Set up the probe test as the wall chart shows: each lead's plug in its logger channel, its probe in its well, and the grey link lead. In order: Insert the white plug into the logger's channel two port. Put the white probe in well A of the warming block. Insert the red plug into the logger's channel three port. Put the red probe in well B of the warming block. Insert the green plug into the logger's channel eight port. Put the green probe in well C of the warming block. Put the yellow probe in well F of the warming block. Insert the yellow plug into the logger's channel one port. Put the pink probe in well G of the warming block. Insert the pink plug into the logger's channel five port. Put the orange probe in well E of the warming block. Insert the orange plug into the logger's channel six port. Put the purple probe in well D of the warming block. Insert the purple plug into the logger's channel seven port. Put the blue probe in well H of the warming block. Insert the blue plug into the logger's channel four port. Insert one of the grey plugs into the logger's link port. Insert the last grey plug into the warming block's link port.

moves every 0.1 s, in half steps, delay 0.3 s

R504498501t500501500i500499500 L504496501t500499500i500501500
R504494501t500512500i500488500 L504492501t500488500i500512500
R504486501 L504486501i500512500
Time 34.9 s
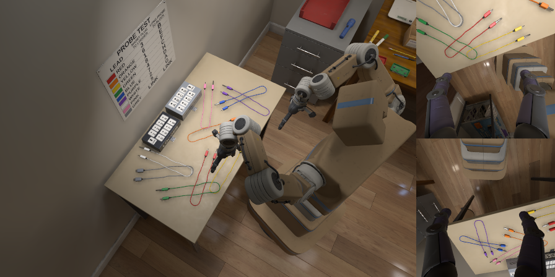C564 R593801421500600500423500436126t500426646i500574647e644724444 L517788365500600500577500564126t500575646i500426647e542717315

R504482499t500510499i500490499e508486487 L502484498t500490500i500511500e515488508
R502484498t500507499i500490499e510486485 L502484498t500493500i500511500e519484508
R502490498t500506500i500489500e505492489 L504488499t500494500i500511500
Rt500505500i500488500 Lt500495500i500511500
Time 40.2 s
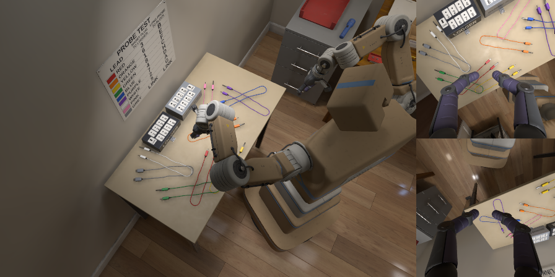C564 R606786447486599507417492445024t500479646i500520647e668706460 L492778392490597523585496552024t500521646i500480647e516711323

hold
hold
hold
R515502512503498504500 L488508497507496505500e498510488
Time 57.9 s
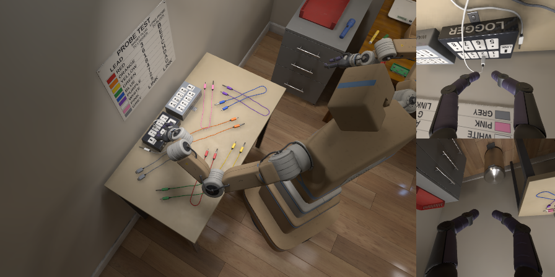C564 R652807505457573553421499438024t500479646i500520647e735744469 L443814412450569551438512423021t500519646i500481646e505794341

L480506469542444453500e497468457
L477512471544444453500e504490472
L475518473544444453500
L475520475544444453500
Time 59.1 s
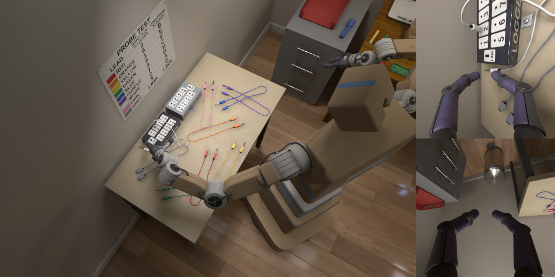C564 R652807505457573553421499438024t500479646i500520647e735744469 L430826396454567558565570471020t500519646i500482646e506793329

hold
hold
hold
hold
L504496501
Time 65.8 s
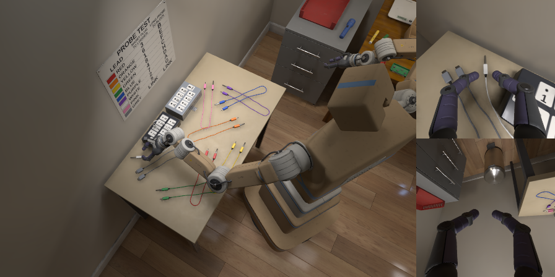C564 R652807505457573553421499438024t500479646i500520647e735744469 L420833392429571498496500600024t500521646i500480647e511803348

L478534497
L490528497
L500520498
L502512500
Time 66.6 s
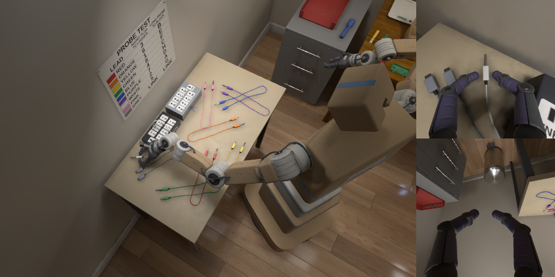C564 R652807505457573553421499438024t500479646i500520647e735744469 L413845392429571497495500600024t500521646i500480646e509801353

Lt500495500i500505500
hold
Lt500495500i500505500
Lt500495500i500505500
Lt500495500i500505500
Lt500495500i500505500
Lt500499500i500501500
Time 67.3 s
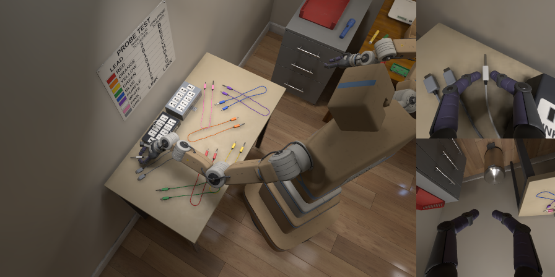C564 R652807505457573553421499438024t500479646i500520647e735744469 L413845392429571497495500600016t500516646i500484647e509801353

Lt500491496i500514494
Lt500482490i500527485
Lt500475486i500535478
hold
L502498498t500482491i500527485
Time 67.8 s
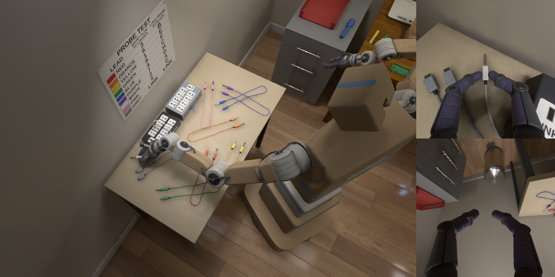C564 R652807505457573553421499438024t500479646i500520647e735744469 L413845392429571497495500600008t500512646i500488647e509801353

Lt500488495i500519491
Lt500489495i500518492
Lt500486494i500522490
L502496498t500482491i500527485e494492499
L504480499t500480490i500530483
L510460497t500481490i500528484
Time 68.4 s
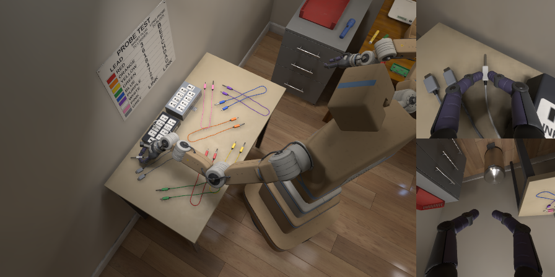C564 R652807505457573553421499438024t500479646i500520647e735744469 L413845392429571497495500600006t500511645i500488646e509801353

L531448498498506502500t500487494i500520490
L551446496491518505500t500489495i500518492
L565452494483534508500t500486493i500522489
L573458493474548511500t500483492i500525487
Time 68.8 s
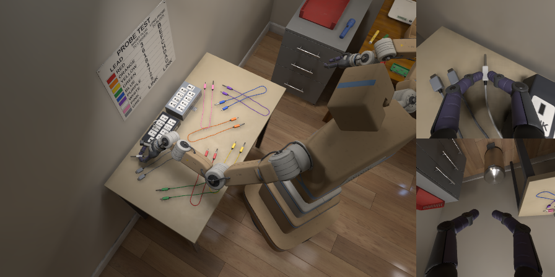C564 R652807505457573553421499438024t500479646i500520647e735744469 L415840392429570497496500600006t500511645i500489646e509800351

L581462494466560516500t500481490i500528484
L589462497459568519500t500479489i500531482e544530441
L589464501457568521500t500477487i500534479
L586468503457568525500
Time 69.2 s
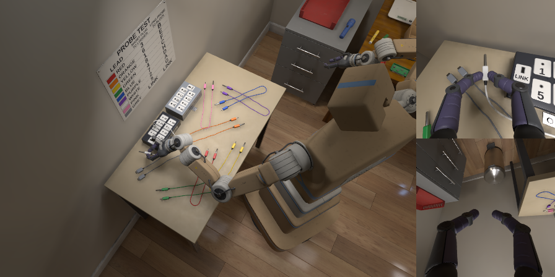C564 R652807505457573553421499438024t500479646i500520647e735744469 L429831391425566508523515596006t500511645i500489646e515807339

L582470508454568526500
L575472512454566526500e513500473
L570474517452566528500
L564476522452566530500
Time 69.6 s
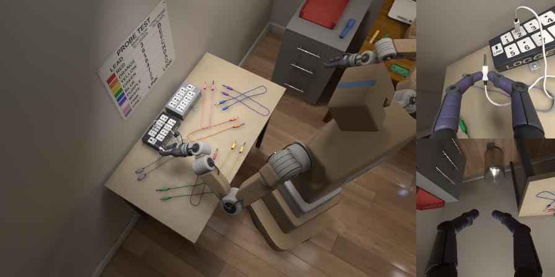C564 R652807505457573553421499438024t500479646i500520647e735744470 L447823392423557527558548566005t500511645i500489646e524813327

L557476527450566532500
L550476533447564534500
L541478540449562534500
L533478544449562536500
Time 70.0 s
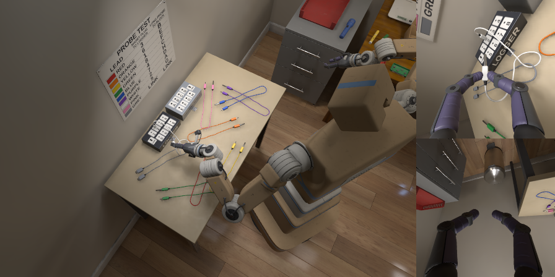C564 R652807505457573553421499438024t500479646i500520647e735744470 L461818396427553544563576514005t500511645i500489646e525811319

L524480551447562538500
L517480557447560538500
L508480566447558538500e429414537
L495482568447556536500e439426555
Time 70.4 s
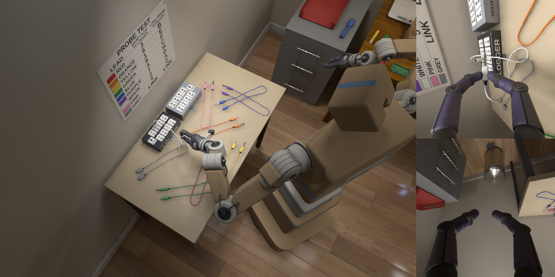C564 R652807505457573553421499438024t500479646i500520647e735744470 L469814405435553555535585459005t500511645i500489646e517801317

L485484569451552534500e457452571
L480484574454550532500e466466580
L476488576454546530500e474474591
L472490575456542529500e482476594
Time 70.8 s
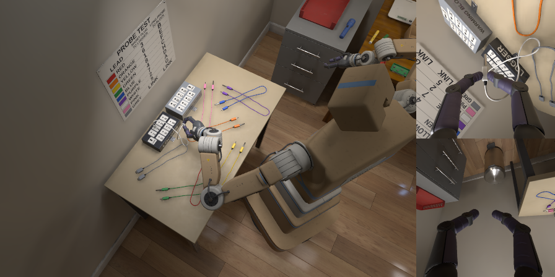C564 R652807505458573553421499438024t500479646i500520647e735744470 L470811420443558558489565424005t500511645i500489646e504786325

L471492573461538525500e490480592
L468494575463534523500
L469498573467530520500
L467502570470526516500
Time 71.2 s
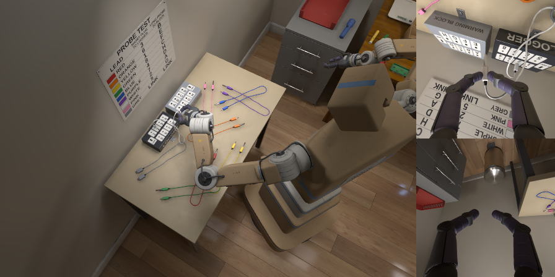C564 R652807505458573553421499438024t500479646i500520647e735744470 L464810435448565555452531418005t500511645i500489646e498780343

L468508562480518512500
L470514559491510507500
L478518544
L484520530
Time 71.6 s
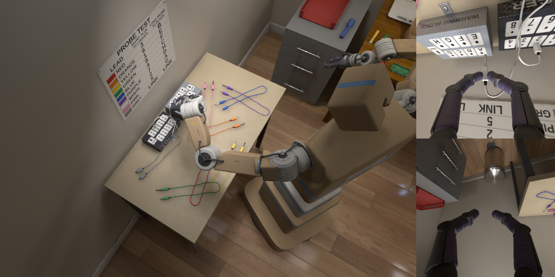C564 R652807505457573553421499438024t500479646i500520647e735744470 L457810450450571550433505426005t500511645i500489646e499776362

L492518517
L499512508
L502506502t500479489i500531482
L502502500t500485493i500523488
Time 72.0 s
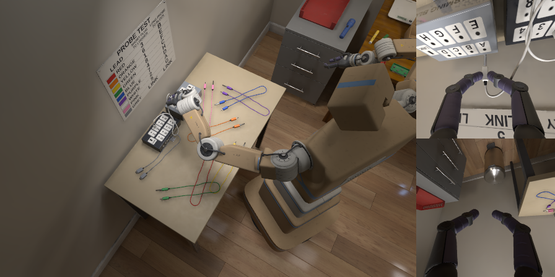C564 R652807505457573553421499438024t500479646i500520647e735744469 L452815459450572549431502428005t500511645i500489646e501775371

Lt500490496i500516493
hold
hold
L498502500503500504500
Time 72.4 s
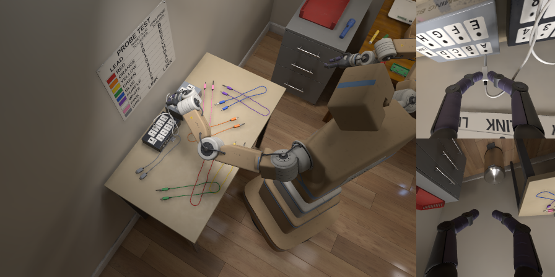C564 R652807505457573553421499438024t500479646i500520647e735744469 L451817459450571549431502428006t500511645i500489646e502776371

L496508501507498507500
L498508500
L502504498
L502504498
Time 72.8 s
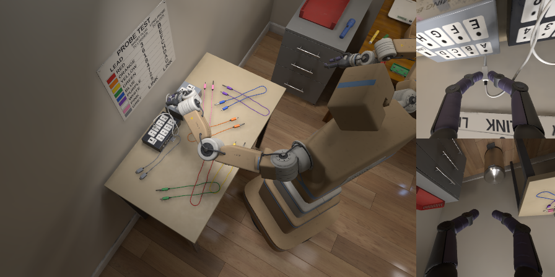C564 R652807505457573553421499438024t500479646i500520647e735744469 L451818460448569551431502427006t500512646i500488646e502778370

L502506498
L502510498
L502514498
Lt500486494i500520491
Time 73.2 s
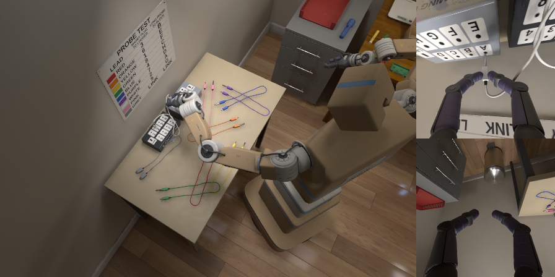C564 R652807505457573553421499438024t500479646i500520647e735744469 L451819460448568551432502427006t500512646i500488646e502778369

L501512496t500484492i500524488
Lt500482491i500527486
L500512498t500480490i500530483
L500510498t500477487i500535479
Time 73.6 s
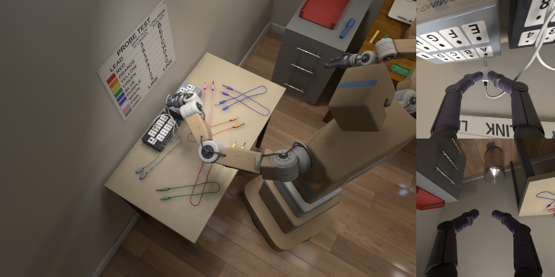C564 R652807505457573553421499438024t500479646i500520647e735744469 L451820460447567552432503427006t500511645i500489646e502779369

L500498498
L502488498500500500500
L502486498
Lt500482491i500528485
Lt500488495i500519491
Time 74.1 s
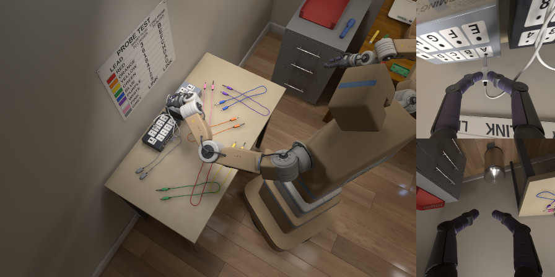C564 R652807505457573553421499438024t500479646i500520647e735745470 L451820460447568551432502427005t500510645i500489646e502779369

Lt500490496i500516493
hold
L501500494500500498500
L501500490500502498500
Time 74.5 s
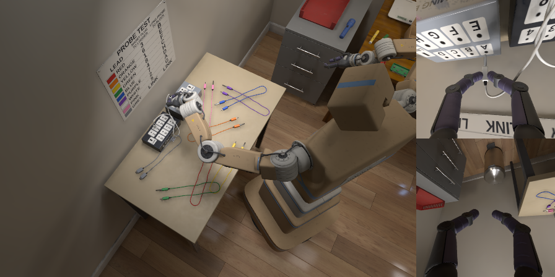C564 R652807505457573553421499438024t500479646i500520647e735744469 L451818460447567552432503427006t500511645i500489646e502779369

L501502492
L502502496
hold
L502500498
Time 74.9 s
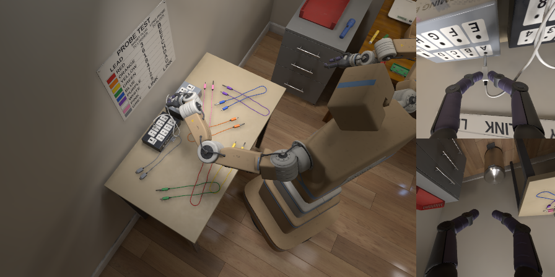C564 R652807505457573553421499438024t500479646i500520647e735744469 L451819459448568552431503427006t500512646i500488646e502779368

L502506498
L502512496
L502508496
L500500498
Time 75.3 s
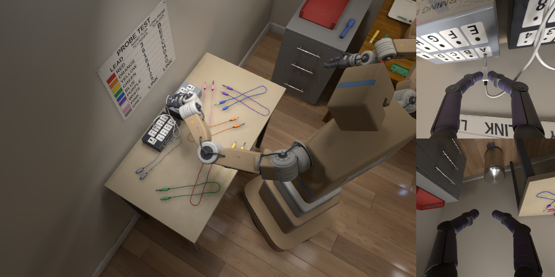C564 R652807505457573553421499438024t500479646i500520647e735744469 L451820459448568552431503428006t500512646i500488646e502779368

hold
hold
hold
L502502498
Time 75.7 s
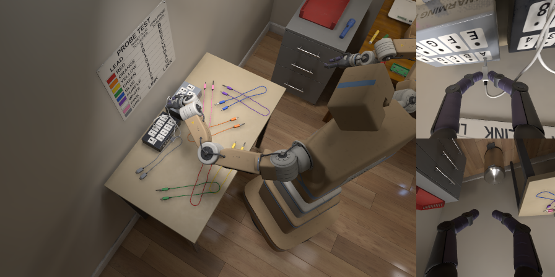C564 R652807505457573553421499438024t500479646i500520647e735744469 L451822459448568552431503428006t500512646i500488646e502780368

L502506498
L502510496
L501514496t500486494i500520491
L501516496t500484492i500524488
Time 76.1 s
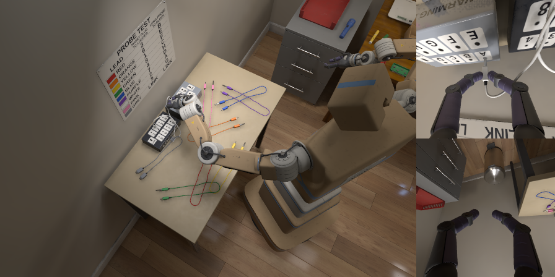C564 R652807505457573553421499438024t500479646i500520647e735744469 L451822459448568552431503428006t500512646i500488646e502780368

L500518498t500482491i500527486
L500518498t500479489i500530483
L502518496t500478488i500533480
L503520494t500477487i500535479
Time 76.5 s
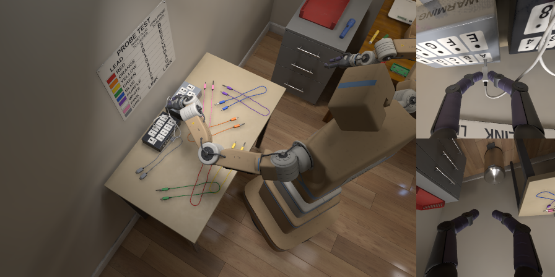C564 R652807505457573553421499438024t500479646i500520647e735744469 L451823459448567552431503428006t500511645i500488646e502781367

L503522494
L502526496
L502530496
L503528494
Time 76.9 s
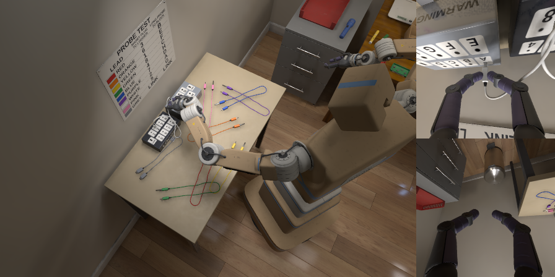C564 R652807505457573553421499438024t500479646i500520647e735744469 L451825459448567553431504427005t500510645i500489646e502782367

hold
hold
hold
L502504496i500534479
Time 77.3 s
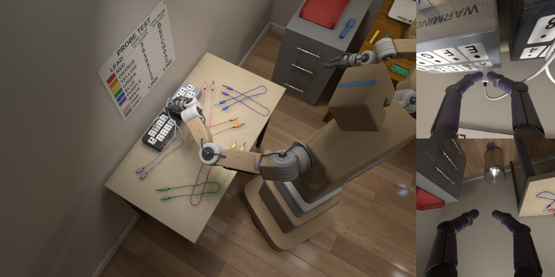C564 R652807505457573553421499438024t500479646i500520647e735744470 L451827460448567553431504427005t500510645i500489646e503783367

L502496498500500500500t500484492i500526486
Lt500498498i500508496
L504494497t500507501i500495500
L512484487t500508501i500493501
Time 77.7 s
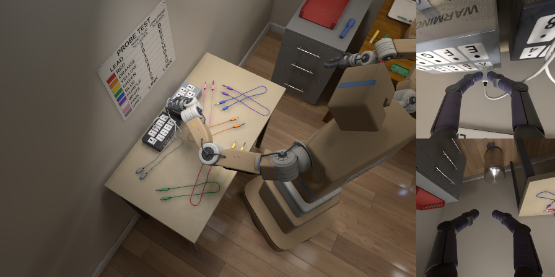C564 R652807505457573553421499438024t500479646i500520647e735744469 L451827460448567552431503427005t500510645i500488646e503782367

L523468475t500507501i500493501
L542444459500500498500t500503501i500496501
L555428445i500499500
L559432435503498492500t500499500
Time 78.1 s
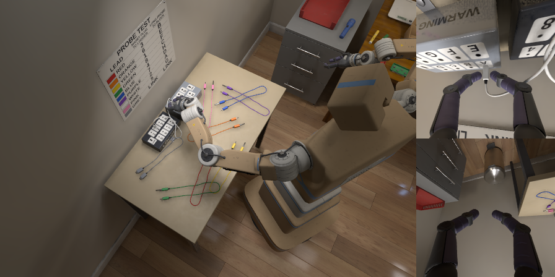C564 R652807505457573553421499438024t500479646i500520647e735744469 L452826458448567553431503427017t500518646i500484646e502782366

L555442428506494485500
L548464425515486462500e482460449
L540486426522476438500e479442425
L536500426526468423500e487442414
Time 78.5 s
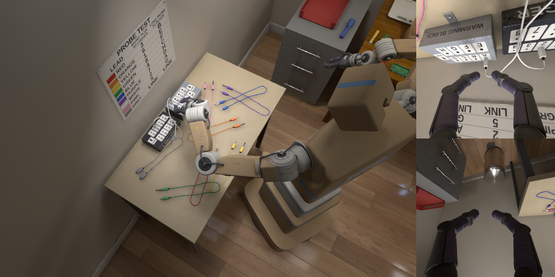C564 R652807505457573553421499438024t500479646i500520647e735744469 L463812447449568554432507427021t500519646i500482647e499780358

L533504428524466420500e498462417
L533508430522464420500e505468416
L531510431522462422500e511468417
L528512439517464432500
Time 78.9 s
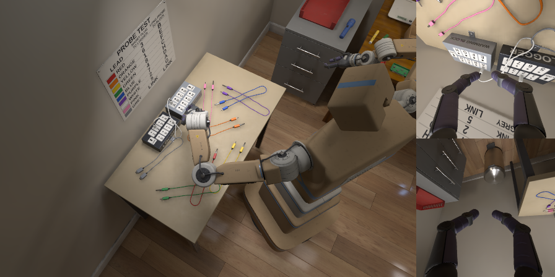C564 R652807505457573553421499438024t500479646i500520647e735744469 L473811430473577558463548420020t500519646i500482646e496769338

L522508450513470443500
L519510458510474451500
L517508462508474457500
L520512456508472455500
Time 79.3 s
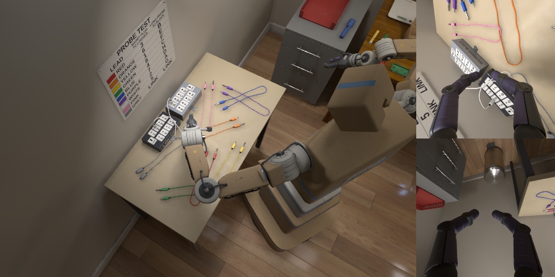C564 R652807505457573553421499438024t500479646i500520647e735745469 L478813419493577563507563423020t500519646i500482646e498764325

L525516449509468447500
L528522439508462438500
L529528433505456430500
L529536431503456428500
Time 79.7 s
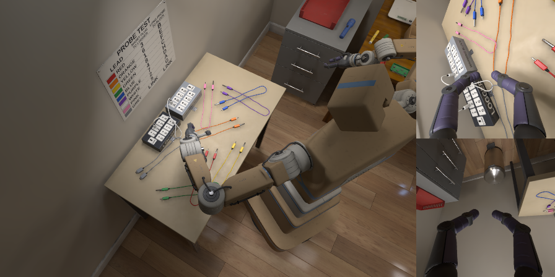C564 R652807505457573553421499438024t500479646i500520647e735745470 L482816410506574567544559432020t500519646i500482646e502753315

L529542429501456428500
L528544437500464437500
L522542450500474452500
L516536470500486472500
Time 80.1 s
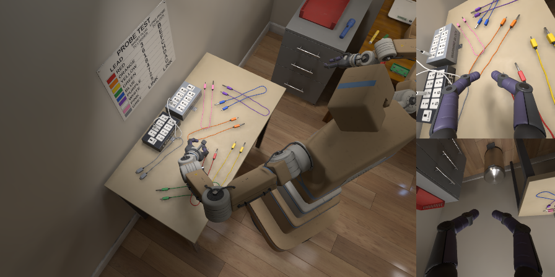C564 R652807505457573553421499438024t500479646i500520647e735745469 L488823397519566573584527453020t500519646i500482646e506744308

L510526483
L505514493
L502504498500500500500
hold
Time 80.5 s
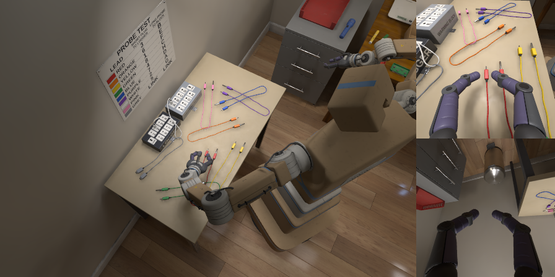C564 R652807505457573553421499438024t500479646i500520647e735745470 L492832388526560576595500468020t500519646i500482646e507747307

L502496498
L502498500t500502500i500498500
L503508506500508500500
L504522517500520500500
L507532525500532502500
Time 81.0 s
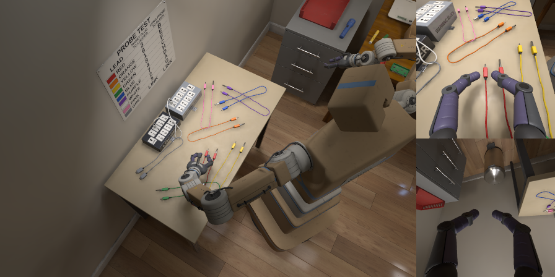C564 R652807505457573553421499438024t500479646i500520647e735745470 L492833387526560576595499468020t500519646i500482646e507748307

L506536531500534502500
L505534523500524500500
L507530511498512500500
L506520501
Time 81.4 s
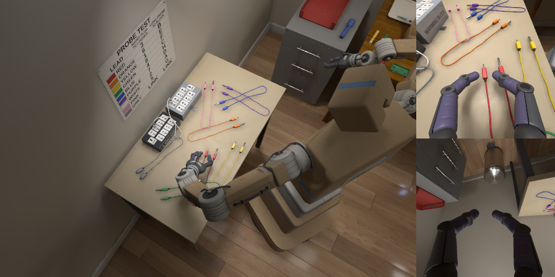C564 R652807505457573553421499438024t500479646i500520647e735745470 L493838390535560572590500456024t500521646i500480647e503754311

L504512499500502502500
L500504498
L502500500
hold
